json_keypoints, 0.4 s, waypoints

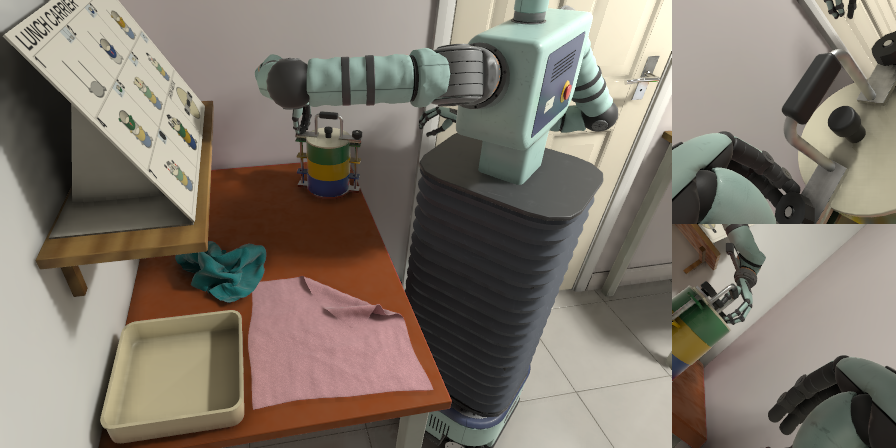R 302 -173 120, 59 41 -70, 58 39 72, 22, tips 13 22 105, 18 56 106, 4 56 105. L 504 171 186, 0 0 -100, -22 98 0, 25, tips 14 -20 105, 18 -57 106, 3 -58 105. Base. Camera -336 1055 753, 51 -63 -59, -77 -63 1
{"right": {"points": [231.7, -222.5, 203.2, 290.4, -181.3, 104.8, 314.4, -165.1, 134.7], "thumb": [12.6, 21.9, 104.6], "index": [17.6, 56.2, 105.5], "middle": [3.6, 56.2, 105.3]}, "left": {"points": [504.4, 171.0, 306.1, 499.5, 193.3, 186.2, 509.2, 149.3, 186.1], "thumb": [13.8, -20.0, 104.9], "index": [18.1, -57.1, 106.3], "middle": [3.0, -58.0, 105.4]}, "base": [0.0, 0.0, 0.000]}

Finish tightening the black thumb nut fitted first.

{"right": {"points": [230.9, -222.8, 203.0, 290.0, -181.7, 104.8, 313.8, -165.5, 134.6], "thumb": [12.5, 22.1, 104.6], "index": [16.8, 56.2, 104.9], "middle": [3.6, 55.9, 104.8]}, "left": {"points": [504.8, 170.7, 306.1, 486.0, 190.1, 186.3, 522.8, 152.5, 186.0], "thumb": [12.8, -17.0, 104.9], "index": [18.1, -62.3, 105.1], "middle": [3.1, -62.0, 105.4]}, "base": [0.0, -0.1, -0.001]}
